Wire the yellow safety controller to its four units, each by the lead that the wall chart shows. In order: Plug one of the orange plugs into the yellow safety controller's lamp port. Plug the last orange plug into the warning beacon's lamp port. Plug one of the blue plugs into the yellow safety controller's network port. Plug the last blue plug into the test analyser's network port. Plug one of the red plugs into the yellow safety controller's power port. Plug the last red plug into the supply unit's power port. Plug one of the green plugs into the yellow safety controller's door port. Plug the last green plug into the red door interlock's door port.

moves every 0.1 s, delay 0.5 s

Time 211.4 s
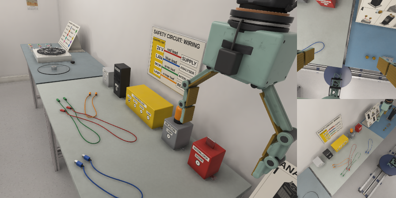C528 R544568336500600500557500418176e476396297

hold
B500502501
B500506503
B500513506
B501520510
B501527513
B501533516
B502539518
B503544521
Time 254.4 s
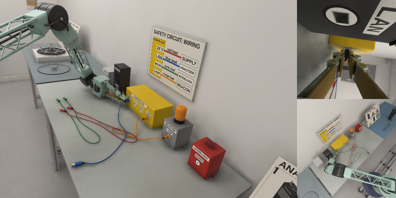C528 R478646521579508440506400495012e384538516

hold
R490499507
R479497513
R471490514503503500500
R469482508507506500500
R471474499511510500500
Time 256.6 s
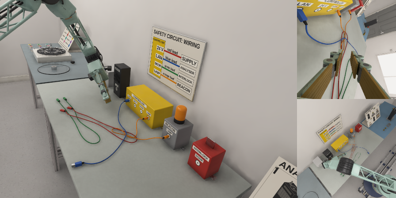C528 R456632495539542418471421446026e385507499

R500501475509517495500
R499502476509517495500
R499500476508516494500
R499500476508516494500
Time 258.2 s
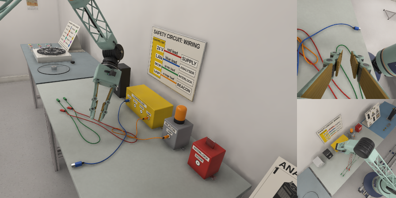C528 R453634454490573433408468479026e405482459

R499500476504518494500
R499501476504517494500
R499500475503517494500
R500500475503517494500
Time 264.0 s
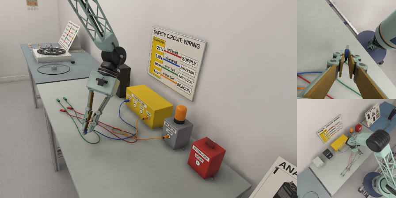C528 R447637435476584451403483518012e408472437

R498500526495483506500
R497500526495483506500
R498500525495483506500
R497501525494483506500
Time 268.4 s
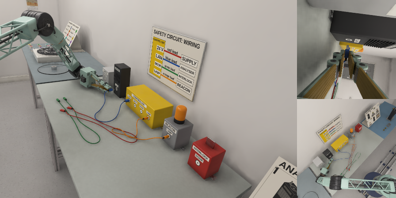C528 R448646554579508440507400495012e360550530

hold
hold
R501500500
R503500502
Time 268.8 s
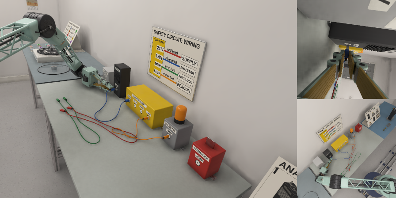C528 R451645556579509439507400495012e362552530

R505500503
R506500504
R507500505
R508500505
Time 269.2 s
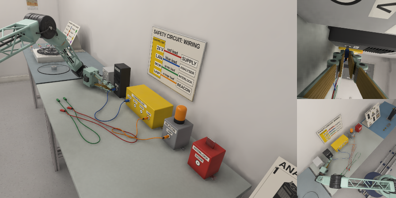C528 R452646557579508439506400495012e362553530

R508500506
R508500505
hold
hold
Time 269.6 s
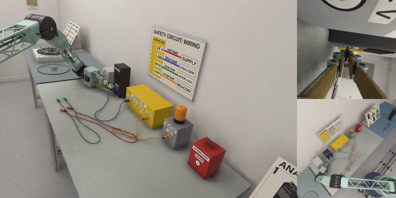C528 R452646557578508438507400495012e363554530

R502500501
R499500499
hold
R499500499
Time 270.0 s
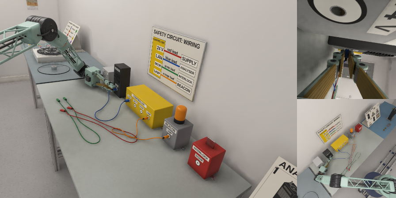C528 R454646558578508438506400495012e364556530

hold
hold
R500500499500501500514
R500500500
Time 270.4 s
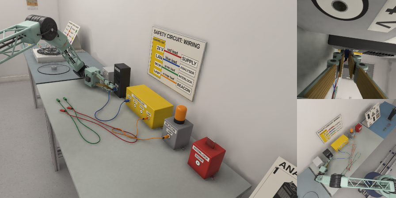C528 R454646558579508440506400495012e363554530

hold
hold
hold
hold
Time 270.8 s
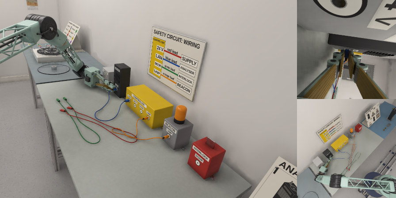C528 R454646558579508440506400495012e363554530

hold
hold
R490499507
R479497514500499501500
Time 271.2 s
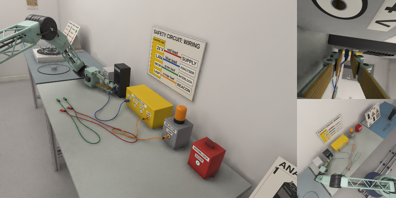C528 R454646558579508439506400495026e363555530

R473493515499499505500
R475489510497499509500
R480486503496498514500
R484485498496497518500
R487483494497497519500
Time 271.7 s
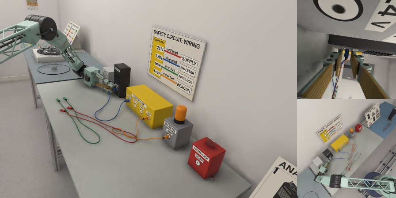C528 R451645560579508439507400495026e363555530

R488484495497497520500
R489486493497497520500
R489488491498496519500
R489490489498495519500
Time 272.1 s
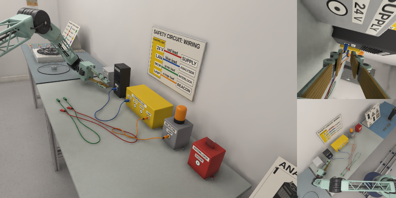C528 R441641564579518441522402500026e355547530

R490493487498495519500
R491497485498495520500
R492499484498494520500
R492500483498493519500
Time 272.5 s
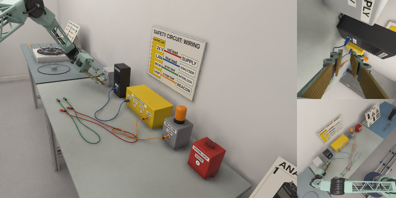C528 R436634561575536445547412507026e352527523

R493501483498493518500
R493501483498492518500
R493501483498492519500
R493501482498492518500
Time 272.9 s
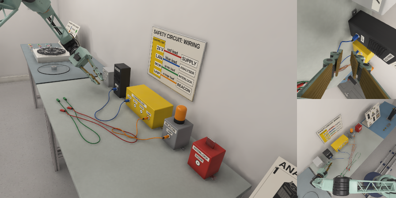C528 R432632555568554451568428515026e352509513

R493502482498491518500
R492501482498490518500
R493501482498490517500
R493502481498490517500
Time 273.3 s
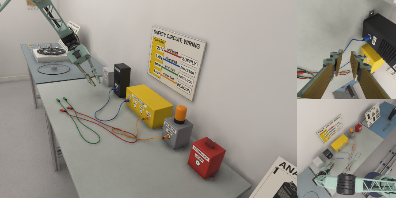C528 R428633548559568457580447527026e354495503

R492502482498490517500
R492502481498489516500
R492502481498489516500
R492501480499488516500
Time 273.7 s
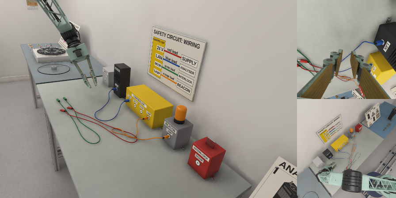C528 R424633541547580464585469542026e357484492

R492501479499488516500
R491501479500488515500
R492502480501487514500
R491502477502487514500
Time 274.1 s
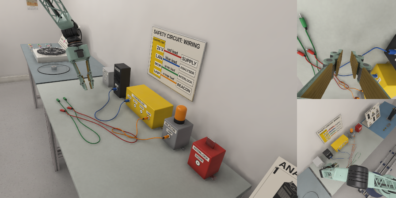C528 R421634533534589469582489557026e360477483

R491502477503486514500
R491502477504486513500
R490502477505486512500
R490502475506486511500
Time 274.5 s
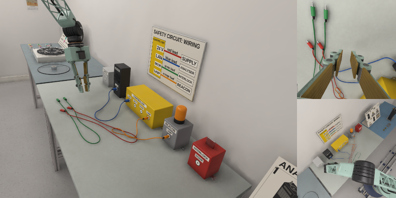C528 R417635525522594473571503570026e364470474

R490503474507486510500
R490506474509486508500
R490509476509486506500
R493512483507490504500
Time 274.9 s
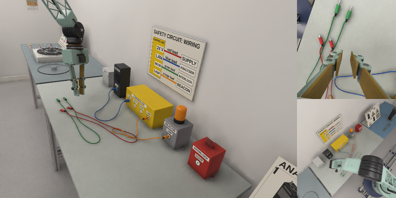C528 R413636516509598481553511584026e367464464

R496514491504495502500
R499509496501498501500
R499503499
hold
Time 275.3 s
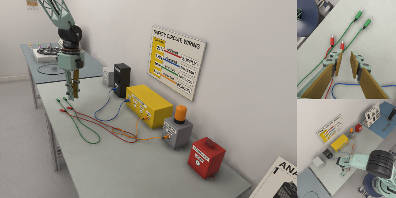C528 R407638504499600496530504595026e369458452

hold
R500507500500501500500
R499512500500503500500
R499514500
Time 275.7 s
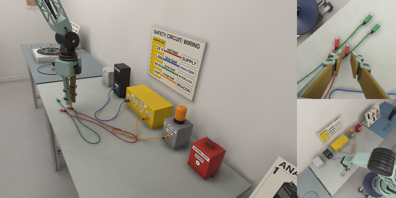C528 R406643500497600501522500598026e371458450

R500510500500501499500
R501509500
R500508500
R500508500
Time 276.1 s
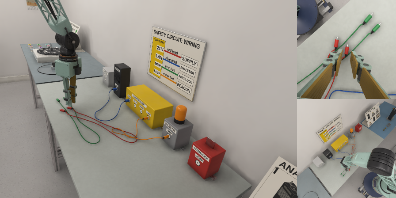C528 R405645500497600501523500597026e372458450

R500508500
hold
R500502500
hold
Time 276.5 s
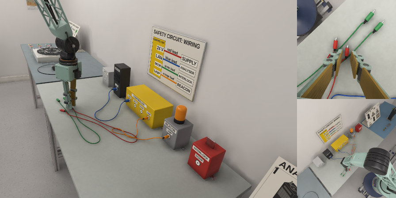C528 R405649500498600501525500597026e374461454

R500501500500500500474
hold
hold
hold
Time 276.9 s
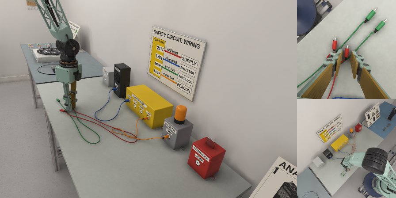C528 R405652500498600501525500597026e375463456

hold
hold
hold
hold
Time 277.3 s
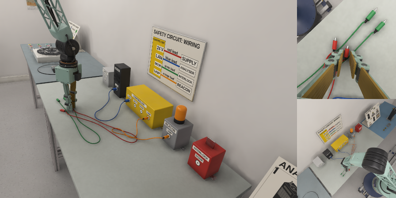C528 R405652500498600501525500597013e375463456

R500488500500501500500
R500476500500503500500
R503469499500509500500
R509473500499515500500
R516479500499518501500
R522487500499518501500
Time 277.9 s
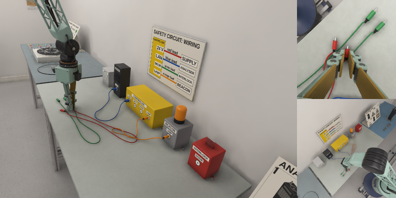C528 R405652500498600501525500597011e375463456

R526495500499518500500
R526499500499519499500
R525500500500519499500
R524500500500519499500
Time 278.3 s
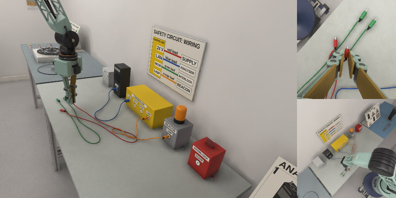C528 R407641500498600501538499593011e370457448

R524500500500518499500
R523501500499518499500
R523501499500519499500
R523500500500519498500
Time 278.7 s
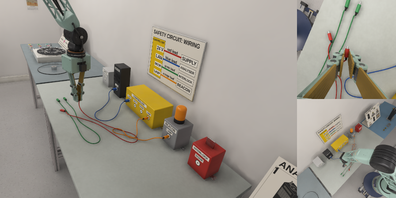C528 R416637500497600501559501581011e375457446

R522500499500518498500
R522500500499518499500
R522500500499519499500
R522500500500519499500
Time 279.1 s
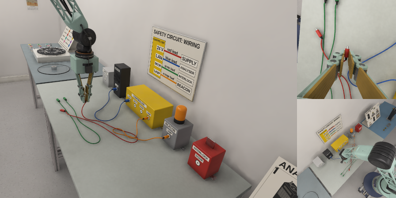C528 R427637499497600501581502558011e380459445

R521500500500518499500
R521501500500518499500
R522500500500519499500
R522500499500519499500
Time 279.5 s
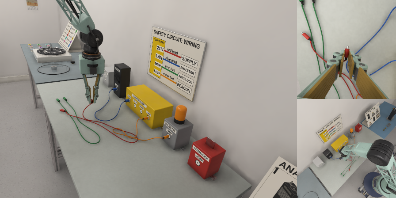C528 R436637499498600501593501537011e385461445

R522500500500518499500
R522501500499518499500
R522500500499519499500
R523500500500519499500
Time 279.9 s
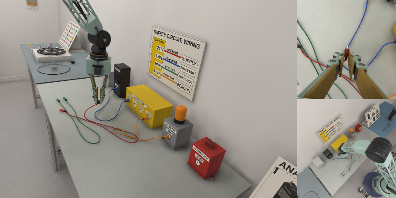C528 R446637498498600501600501506011e390464444

R523500499500518499500
R524501499500518499500
R524501500500518499500
R526500500500518499500
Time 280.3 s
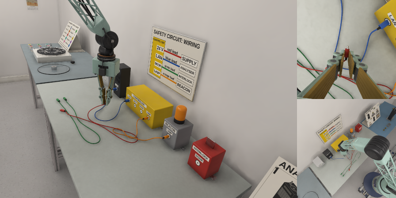C528 R456637498499600501597501477011e395467444

R526501500500518499500
R527502502500519499500
R527505505500518499500
R526508507499516499500
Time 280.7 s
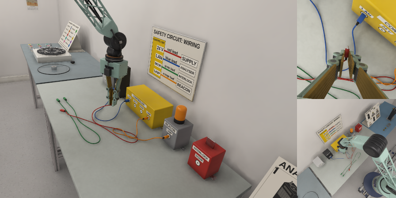C528 R465637497499600500589501454011e401470444

R522509509500512499500
R515508509500506498500
R508505506501502498500
hold
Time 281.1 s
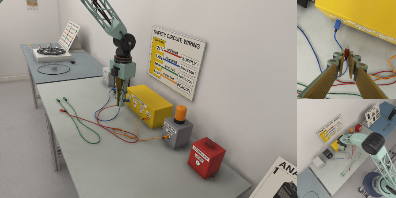C528 R477637497499600501570501428011e407475444

hold
hold
R501500500
R503500502
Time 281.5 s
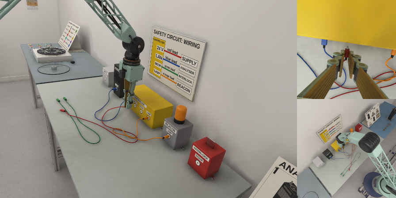C528 R487641500499600499556500417011e414482447

R504500503
R504500503
R504500503
R504500503
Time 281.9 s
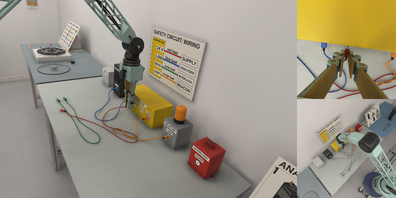C528 R487641500500600500555500417011e413481447

R504500503
R504500503
R505500503
R506500504
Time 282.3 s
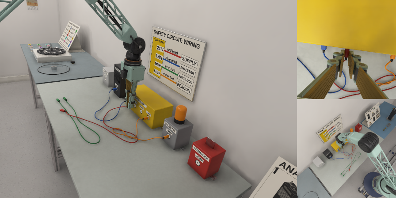C528 R489641501500600500556500417011e414483448

R506501504
R507501505
R507501505
hold
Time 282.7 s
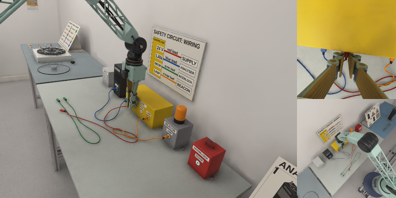C528 R490641502499600500556500417011e415484448

hold
R501501501
R499501499
hold
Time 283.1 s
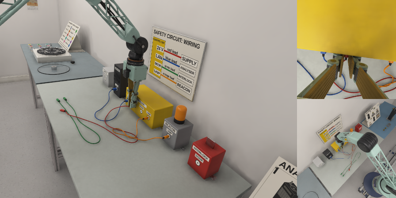C528 R492641503499600500556500417011e416485449

hold
R500500500499500501514
hold
hold
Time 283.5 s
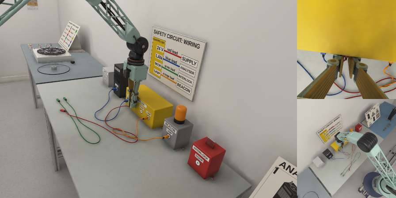C528 R492641503499600500556500417011e416485449

hold
hold
R498489499
R494478498500498500500
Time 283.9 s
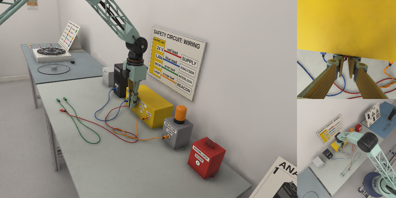C528 R492641503500600500556500417011e416484449

R485476496500491500500
R477484495500485500500
R472493495500482500500
R470498495500482501500
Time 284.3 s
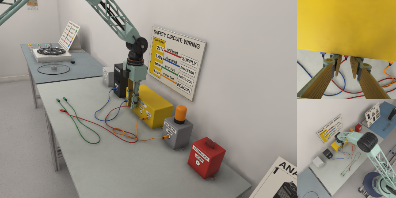C528 R492641503500600500556500417026e416484449

R470502496500481501500
R471502495500481501500
R473501495500482501500
R474502496499482501500
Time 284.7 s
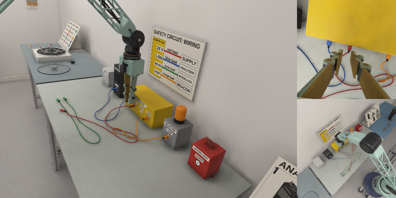C528 R486633502501600501565500424026e409477446

R475502497499481501500
R475501496500481501500
R476501495500482502500
R475501496500482502500
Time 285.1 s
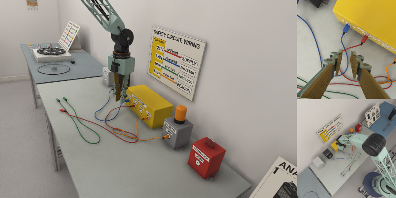C528 R473633501501600501584500446026e402471444

R476501497500482501500
R476501496500482501500
R476502496500481501500
R477501496500481501500
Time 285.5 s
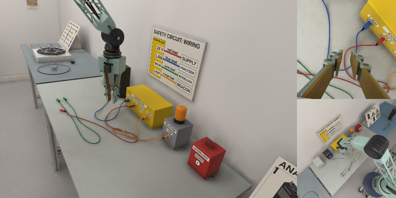C528 R462634499501600501596499471026e396467444

R477501497500482501500
R477501496500482501500
R477502497500482501500
R476501496500482501500
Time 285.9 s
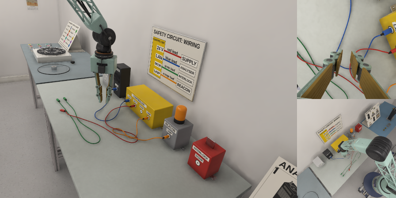C528 R451634498500600502600500499026e391464443

R476501496500481501500
R476501496500481501500
R476502496500482501500
R475501496500482501500
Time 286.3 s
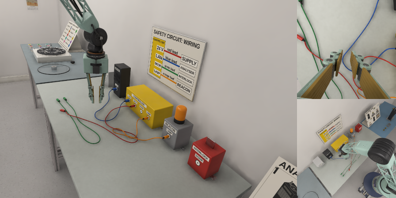C528 R442635497500600502597500523026e386461442

R475501496500482501500
R475501496500481501500
R474502496500481502500
R472501496500482502500
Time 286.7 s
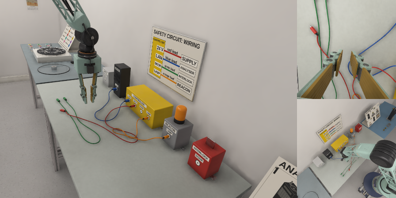C528 R431636496499600502585500553026e381458442

R472502496500482501500
R471502495500482501500
R471506495500482501500
R473510495500483501500
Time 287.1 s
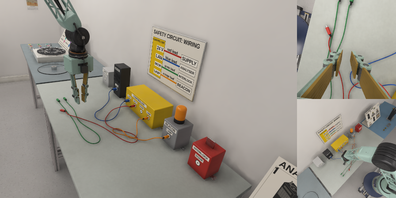C528 R421636494499600502570499572026e375455442

R480513497500488501500
R489514498500494501500
R496510499500498502500
hold
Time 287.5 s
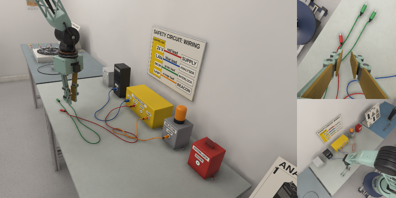C528 R408637493498600501544500590026e369453442

R501499500500500501500
hold
hold
R499506500500500498500
